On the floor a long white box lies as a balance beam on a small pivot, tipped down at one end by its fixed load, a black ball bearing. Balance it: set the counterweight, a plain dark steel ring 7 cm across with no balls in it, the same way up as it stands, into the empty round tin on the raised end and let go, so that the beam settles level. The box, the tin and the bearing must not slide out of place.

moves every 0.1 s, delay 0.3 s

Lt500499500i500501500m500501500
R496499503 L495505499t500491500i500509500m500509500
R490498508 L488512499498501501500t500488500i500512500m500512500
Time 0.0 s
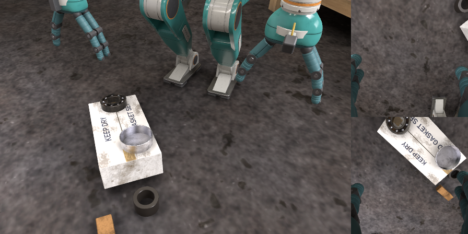C540 R438580412500600501590500457126t500425646i512574647m488574647e392529470 L549578368501600501410500543126t500575645i512426647m488426647e616518397

R482497514 L478522498497502502500t500489500i500511500m500511500
R474495519 L470530496496503503500t500492500i500511500m500511500
R470495522 L464536495495504503500t500493500i500511500m500511500
R471495522 L462538495494504503500t500494500i500510500m500510500
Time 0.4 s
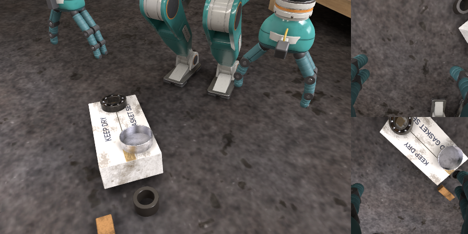C540 R436580414500600501590500457126t500425646i512574647m488574647e391528472 L545582368500600499410500544112t500565646i512436647m488436647e615521397

R476496518 L460539495494504503500t500494500i500504500m500504500
R484497513 L460539495495504503500t500494500i500503500m500503500
R491498507 L461539496495504503500t500496501i500507500m500507500
L461539496494504504500t500501500i500501500m500501500
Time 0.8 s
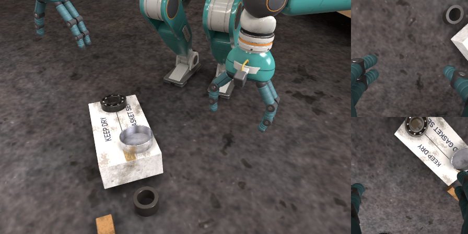C540 R423577423501600500590500457126t500425646i512574647m488574647e384522485 L530597366495600493413500549091t500556646i512448647m488448647e604534396

L461539495494504504500t500499500i500502500m500502500
L462539495494504504500t500486499i500509500m500509500
L461539495494504504500t500498499i500498500m500498500
L461540496494504503500
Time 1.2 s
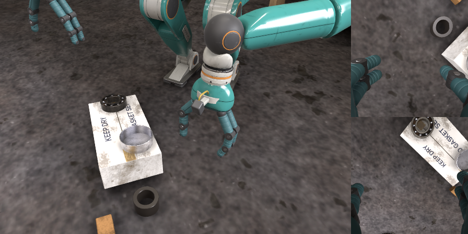C540 R420577426501600501590500456126t500425646i512574647m488574647e381519490 L513614364490598486416499554084t500553646i512452647m488452647e589546396

L462540496495504504500
L464541496494505505500
L467541495495505505500
L470541496497505506500
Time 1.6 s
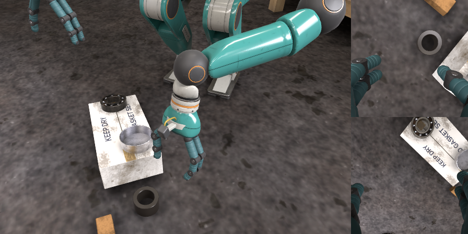C540 R420577426500600501590500456126t500425646i512574647m488574647e381519490 L496632361484596479420500559081t500550646i512451647m488451647e573554399

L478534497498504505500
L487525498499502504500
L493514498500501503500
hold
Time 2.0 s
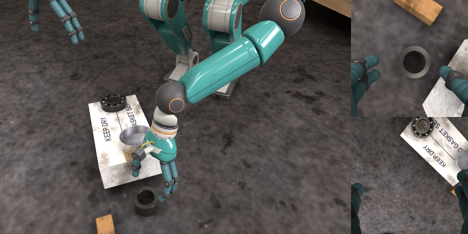C540 R420577426500600501590500456126t500425646i512574647m488574647e381519490 L483647360476594475424498565084t500551645i512450647m488450647e556558404

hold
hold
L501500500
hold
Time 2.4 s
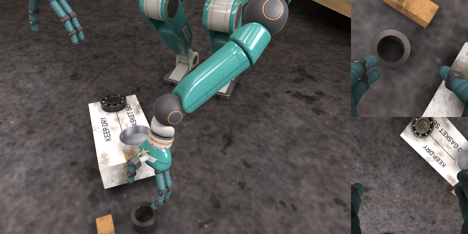C540 R420577426501600501590500456126t500425646i512574647m488574647e381519490 L479654359472593475426495567084t500551645i512450647m488450647e547558406

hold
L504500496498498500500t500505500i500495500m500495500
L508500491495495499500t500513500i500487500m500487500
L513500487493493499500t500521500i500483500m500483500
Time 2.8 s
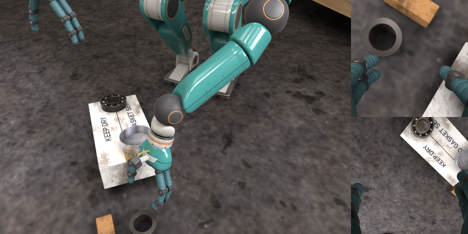C540 R420577426501600501590500456126t500425646i512574647m488574647e381519490 L479654359472593475425495566084t500551645i512450647m488450647e548558406

L515500485492492499500t500518500i500482499m500482499
L516500483491491499500t500512499e505501500
L515500483491490499500t500504500e502497495
L515500483491491499500e499490487
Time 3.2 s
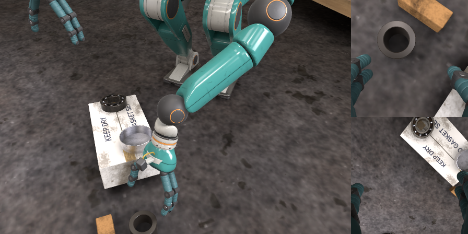C540 R420577426501600501590500456126t500425646i512574647m488574647e381519490 L483654355475591466421501561115t500568646i512436647m488436647e550559407

L515500482492491499500e494484481
L516500482492491499500e489482483
L516500483492491499500e487486488
L513500487494492499500e489492494
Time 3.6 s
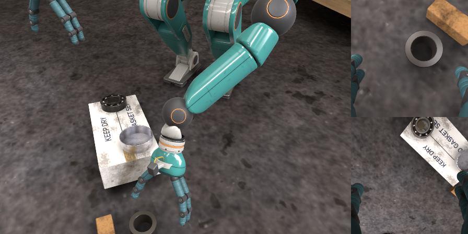C540 R420577426501600501590500456126t500425646i512574647m488574647e381519490 L490654347482586452413510549126t500575646i512427646m488427646e551558404

L509500491496494499500e492496498
L504500496e495498500
L501500499499499500500
hold
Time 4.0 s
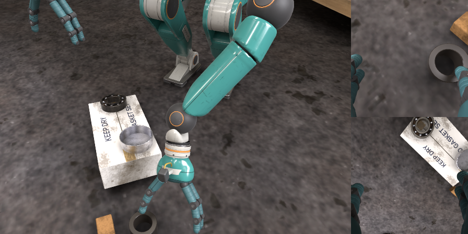C540 R420577426501600501590500456126t500425646i512574647m488574647e381519490 L496654340490580441408515537126t500575646i512427646m488427646e546552399

hold
L500505498
L501510495
L502512495
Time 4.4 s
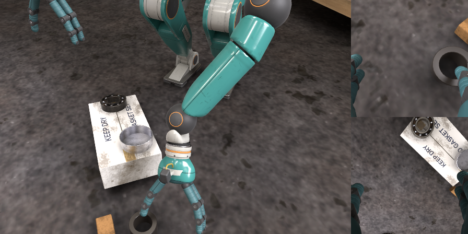C540 R420577426501600501590500456126t500425646i512574647m488574647e381519490 L497654340491579440408516535126t500575646i512427646m488427646e545552399

L502510496
L502508499
L503506502
L504504504e503499496
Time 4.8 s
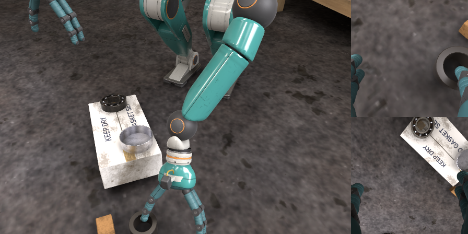C540 R420577426500600501590500456126t500425646i512574647m488574647e381519490 L497658338491580440408516535126t500575646i512427646m488427646e540554404

L507503505e512495487
L509503506501499500500t500499500e514495487
L509503508503498500500t500496500i500503500m500503500e513495489
L510503511505496500500t500494502i500505502m500505502e513494489
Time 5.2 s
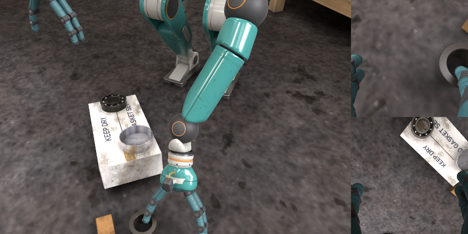C540 R420577426501600501590500456126t500425646i512574647m488574647e381519490 L499660338491579440408516535126t500575646i512427646m488427646e536555407

L511504513507493501500t500488504i500510503m500510503
L512504516509490502500t500479505i500516504m500516504
L514505519511489502500t500478505i500516503m500516503
L516505520512488501500t500472503i500519502m500519502
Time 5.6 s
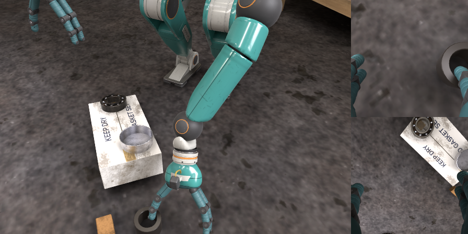C540 R420577426501600501590500456126t500425646i512574647m488574647e381519490 L502660342493582443406513531125t500573646i512430647m488430647e542553402

L516504520512488501500t500476501i500515501m500515501
L516504519512488501500t500480500i500511500m500511500
L516504519512488502500t500490500i500503500m500503500
L514504520512488502500t500496497i500503497m500503497
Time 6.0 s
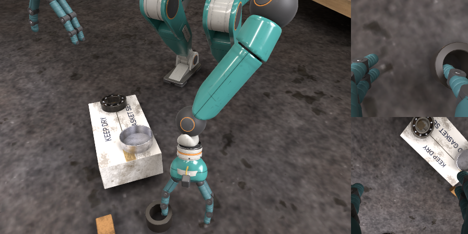C540 R420577426501600501590500456126t500425646i512574647m488574647e381519490 L507662350498590456401505515085t500552650i512451651m488451651e548550397

L513503520512488502500t500514495i500483496m500483496
L512502520513488502500t500520494i500484496m500484496
L511501518512489502500t500515495i500491498m500491498
L508500516511490502500t500510496i500498499m500498499
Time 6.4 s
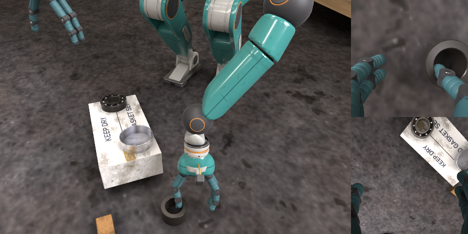C540 R420577426501600501590500456126t500425646i512574647m488574647e381519490 L513663358501596472400501497068t500543649i512458650m488458650e554549395

L507500513509492502500t500498499i500502499m500502499
L504500509506494502500t500493502i500502500m500502500
L502499506504496501500t500490503i500503500m500503500
L497495500t500490502
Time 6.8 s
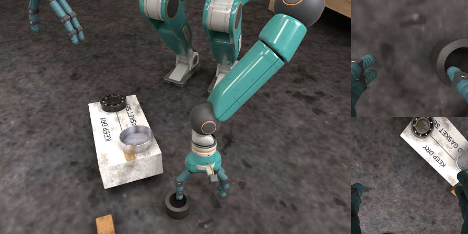C540 R420577426501600501590500456126t500425646i512574647m488574647e381519490 L517663365502599488402500480100t500563643i512445647m488445647e559549394

L493490496t500483501i500507500m500507500
L488482494t500476499i500514500m500514500
L485477493t500476498i500517500m500517500
L477482491t500509500i500496500m500496500
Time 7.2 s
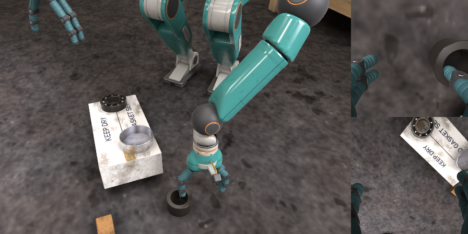C540 R420577426501600501590500456126t500425646i512574647m488574647e381519490 L517662366501600493403500475089t500554645i512448647m488448647e560548393

L470491491t500517501i500490500m500490500
L473496494
L483498496
L493499498
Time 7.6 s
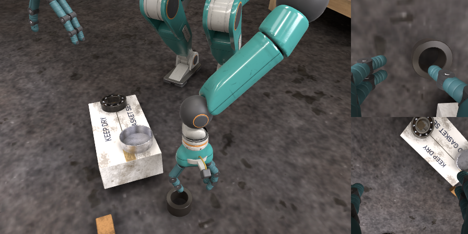C540 R420577426500600501590500456126t500425646i512574647m488574647e381519490 L509655363501600493403499475067t500541646i512457647m488457647e558544390

hold
L500500499
hold
hold
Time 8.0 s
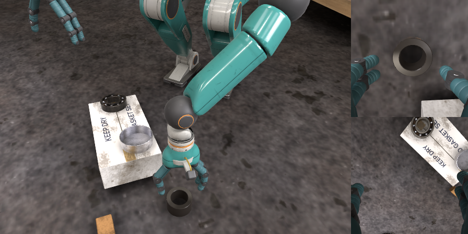C540 R420577426501600501590500456126t500425646i512574647m488574647e381519490 L502654362501600493403500475085t500552646i512450647m488450647e550545392

L499506498499500500500t500495500i500504500m500504500
L498511495497500500500t500494500i500503500m500503500
L497514496t500485499i500510500m500510500
R500500500 L498515497t500499500i500502500m500502500
L499514499499500499500t500491499i500509499m500509499
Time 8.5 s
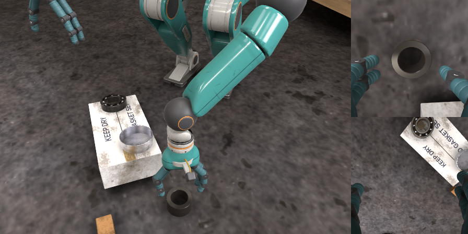C540 R420577426501600501590500456126t500425646i512574647m488574647e381519490 L502655361501600492403499475082t500550646i512451647m488451647e549546393

L500511500t500505500i500498500m500498500
hold
L501502500t500507500
Lt500503500
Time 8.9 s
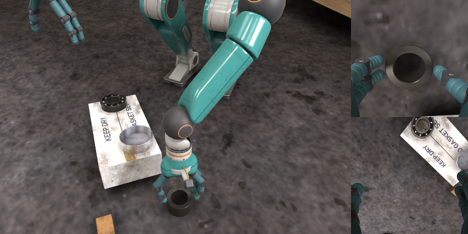C540 R420577426501600501590500456126t500425646i512574647m488574647e381519490 L501661360502599490403499476066t500541645i512458646m488458646e542550399

Lt500495500i500504500m500504500
Lt500488500i500512500m500512500
Lt500488500
Lt500497500i500502500m500502500
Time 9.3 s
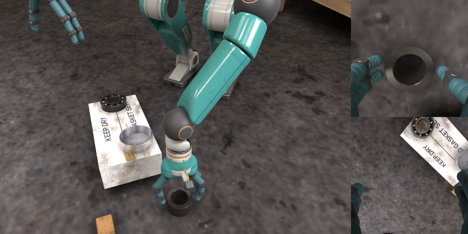C540 R420577426501600501590500456126t500425646i512574647m488574647e381519490 L502662360502599489403499476076t500547645i512455647m488455647e540551401

Lt500485497i500509498m500509498
Lt500472493i500518496m500519496
Lt500467491i500523495m500524495
hold
Lt500465490i500527494m500527494
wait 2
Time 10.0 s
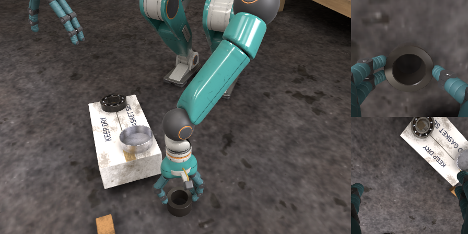C540 R420577426501600501590500456126t500425646i512574647m488574647e381519490 L502662360502599489403499476061t500539645i512462647m488461647e540551401

L499491499
L499481500500499500500
L496469501500495501500
L495461504500491501500
L493454506500486500500
L491449508500483500500e516472477
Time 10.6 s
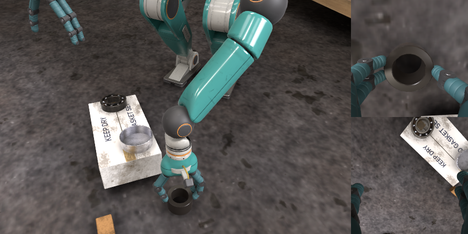C540 R420577426501600501590500456126t500425646i512574647m488574647e381519490 L502659360502599490403500475061t500539645i512462647m488461647e544549397

L489448510500482501500e512473480
L490449511501482500500e509476485
L487456514501482500500e502482490
L482465519501482500500e495488494
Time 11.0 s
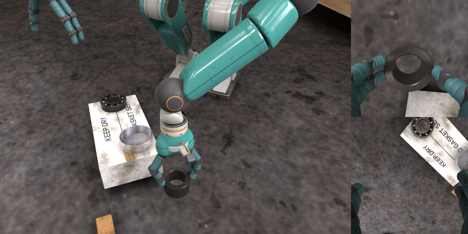C540 R420577426501600501590500456126t500425646i512574647m488574647e381519490 L499641363504599490410499457061t500539645i512462647m488461647e553538386

L474478528501483500500e484498501
L467488535500483500500e474506507
L464496540499483499500e465510512
L464500539498483498500e461511516
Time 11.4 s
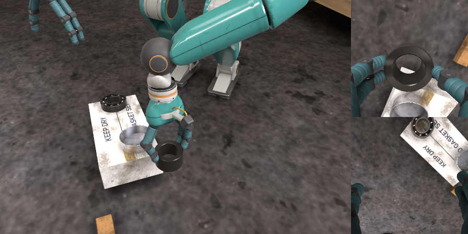C540 R420577426501600501590500456126t500425646i512574647m488574647e381519490 L495625368506599491422499437061t500539645i512462647m488461647e555530382

L467502536497485498500e461511519
L472502531497487497500e465509519
L480501523498490498500e473506515
L486500514499494499500
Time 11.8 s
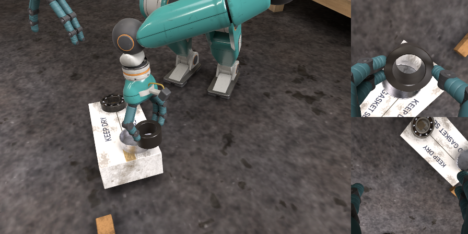C540 R420577426501600501590500456126t500425646i512574647m488574647e381519490 L479621385510599492443499418061t500539645i512462647m488461647e542534387

L494499506
L498498503500499500500
hold
hold
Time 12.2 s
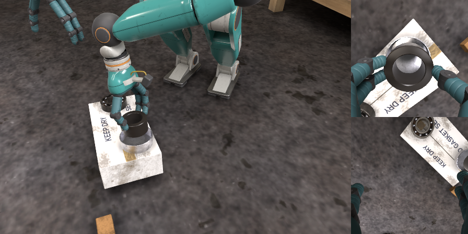C540 R420577426501600501590500456126t500425646i512574647m488574647e381519490 L470622394515598490456498410061t500539645i512462647m488461647e530537393

L500507499
L501516498499500499500
L501520499
L500519500499501500500
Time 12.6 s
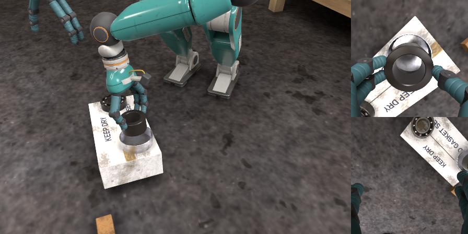C540 R420577426501600501590500456126t500425646i512574647m488574647e381519490 L470623395515598491457498410061t500539645i512462647m488461647e529537394

L500515500
L500509499
L500504497501500501500
L501502497503500501500
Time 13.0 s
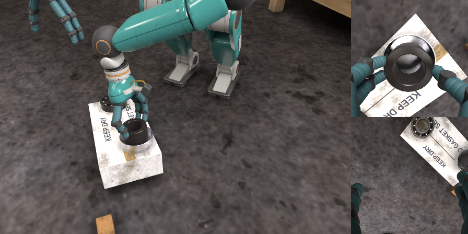C540 R420577426501600501590500456126t500425646i512574647m488574647e381519490 L470631395516598490456497410061t500539645i512462647m488461647e527541398

L501501496503499501500
L501502496503500501500
L502502496503500501500
L502502496503500501500
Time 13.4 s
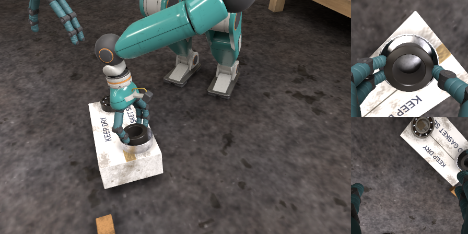C540 R420577426501600501590500456126t500425646i512574647m488574647e381519490 L470634394515599491456499410061t500539645i512462647m488461647e527542399

L502504496503500501500
L502504496503500501500
L502503497503500501500
L501501497503500501500
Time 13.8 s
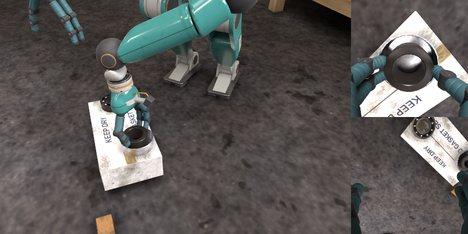C540 R420577426501600501590500456126t500425646i512574647m488574647e381519490 L471635392513599495456502410061t500539645i512462647m488461647e528542399

hold
hold
L500500500501500499500
hold
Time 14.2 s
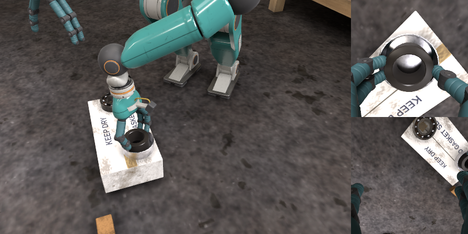C540 R420577426501600501590500456126t500425646i512574647m488574647e381519490 L471637391511599499456504410061t500539645i512462647m488461647e529543399

hold
hold
L500500500500500500500t500482497i500514498m500514498
Lt500500499i500501500m500501500
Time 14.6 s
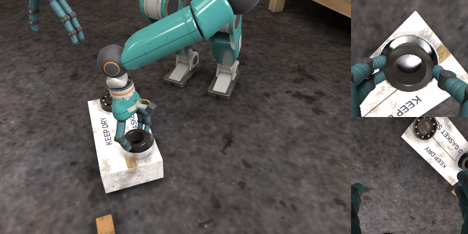C540 R420577426501600501590500456126t500425646i512574647m488574647e381519490 L471637391512599500456505410061t500539645i512462647m488461647e529543399

Lt500501500i500499500m500499500
Lt500503500i500498500m500498500
L500499499t500503500i500497500m500497500
L500497499t500506500i500495500m500495500
L500489500m500495500
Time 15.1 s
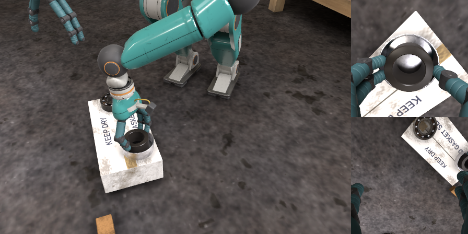C540 R420577426501600501590500456126t500425646i512574647m488574647e381519490 L471637391511599500456505410064t500541645i512460647m488459647e529543399

L502478502i500496500
L507466505t500509501i500491500m500491500
L513458509
L516455511t500506500
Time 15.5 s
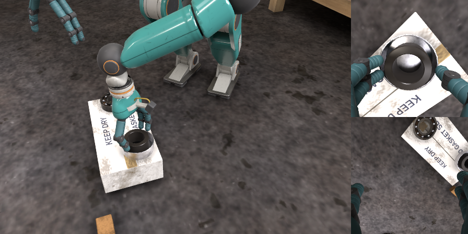C540 R420577426501600501590500456126t500425646i512574647m488574647e381519490 L471635391512599500456505410074t500546645i512455647m488455647e530542398

L518458512
L514468510
L509479507
L504490503
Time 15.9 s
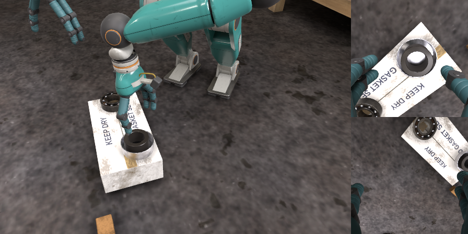C540 R420577426501600501590500456126t500425646i512574647m488574647e381519490 L476618394511599500456505410090t500554646i512447647m488447647e539536388

L502497501
hold
hold
hold
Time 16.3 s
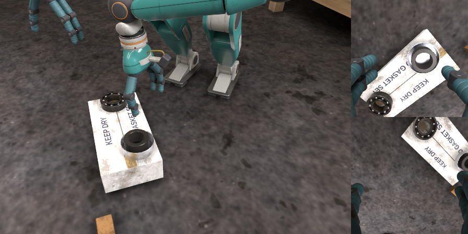C540 R420577426501600501590500456126t500425646i512574647m488574647e381519490 L480608397512599500456505410091t500555645i512447647m488446647e544532385

hold
hold
hold
hold
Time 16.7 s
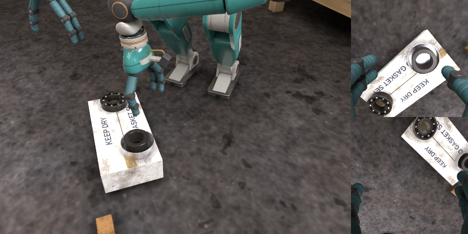C540 R420577426501600501590500456126t500425646i512574647m488574647e381519490 L480608397512599500456505410091t500555645i512447647m488446647e544532385

hold
hold
hold
hold
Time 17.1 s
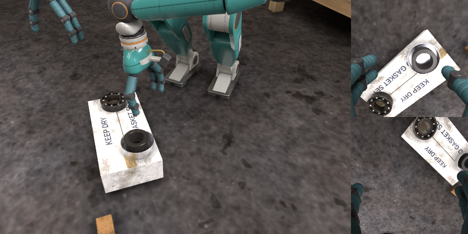C540 R420577426501600501590500456126t500425646i512574647m488574647e381519490 L480608397512599500456505410091t500555645i512447647m488446647e544532385

done
